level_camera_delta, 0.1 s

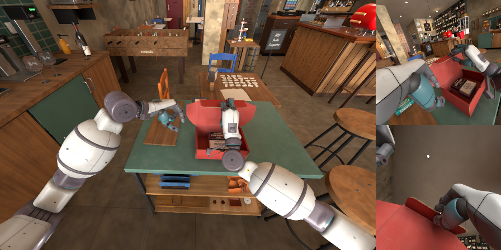R 169 375 545, 4 4 100, 0 -100 4, 0, tips 23 48 153, 33 65 155, 6 66 153. L -40 415 464, 46 89 4, -50 30 -81, 16, tips 22 -33 153, 23 -83 155, 9 -55 93. Head 15 42. Camera 1404, 0 67 74, 100 0 0

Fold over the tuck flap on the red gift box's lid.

R499496495492500500500t500501500i500499500m500499500 L497499504497496498499t500500500i500500500m499500500
